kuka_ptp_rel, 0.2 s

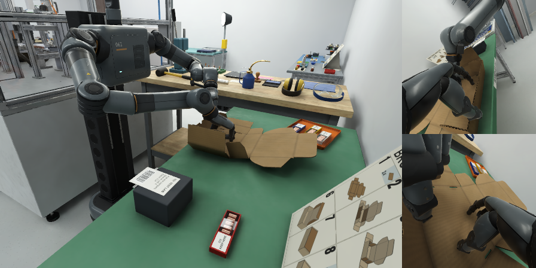R joints 50 40 -64 97 44 -52 32, 611 -17 838, 0 1 -100, 80 61 1, 45, tips 17 4 123, 27 89 124, 6 44 75, -13 40 67. L joints 24 59 -42 128 60 -39 -1, 499 54 903, 15 -27 -95, -47 82 -31, 53, tips 16 1 124, 28 -93 125, 6 -44 75, -13 -40 67. Torso joints 639. Base. Camera 908 -786 1275, -41 79 -44, 88 47 3

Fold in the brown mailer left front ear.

R: PTP_REL {A1 0.01, A2 -0.01, A3 0.00, A4 0.06, A5 -0.06, A6 -0.06, A7 0.06}
R: GRIP(30.1)
L: PTP_REL {A1 2.75, A2 -1.44, A3 -0.63, A4 -3.97, A5 2.98, A6 0.01, A7 -2.63}
L: GRIP(52.4)
